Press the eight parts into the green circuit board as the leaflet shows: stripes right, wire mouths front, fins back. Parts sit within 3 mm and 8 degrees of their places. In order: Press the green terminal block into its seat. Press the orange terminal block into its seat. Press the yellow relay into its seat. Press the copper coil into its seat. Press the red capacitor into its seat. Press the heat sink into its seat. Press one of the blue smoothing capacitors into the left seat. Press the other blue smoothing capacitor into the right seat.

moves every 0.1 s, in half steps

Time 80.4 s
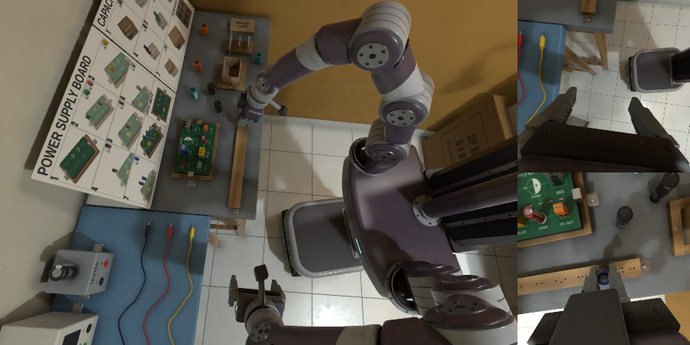C570 R493686364466594503507500600020e557582344 L504674237492593535599512489094e566581227

R475464486
R452460476
R430462469
R419468462
R413474457
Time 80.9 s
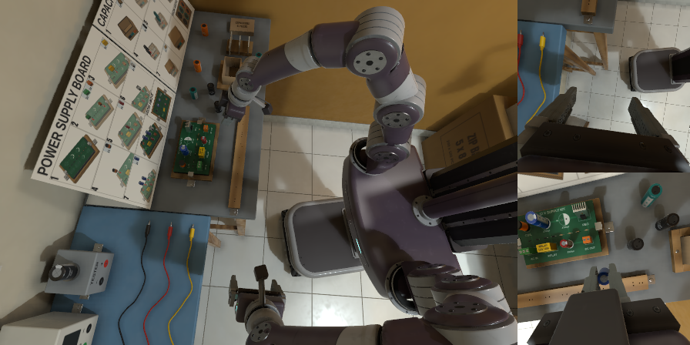C570 R479677358467594503507499600020e552582340 L504674237492593535599513489094e566581227

R411480457
R411488457
R411496457
R421510462
R434522469
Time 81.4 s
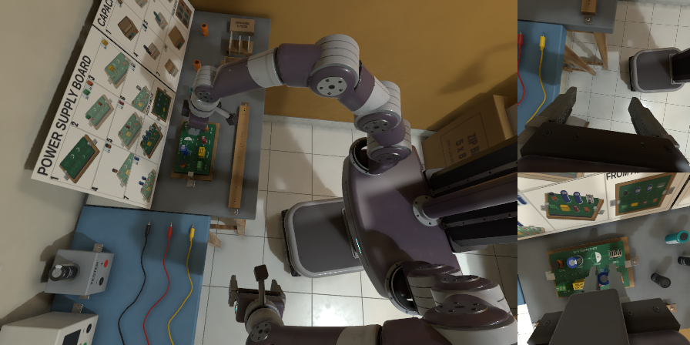C570 R455675347467594503507499600020e537594336 L504674237492593535599513489094e566581227

R459528479
R481528489
R496518496
hold
hold
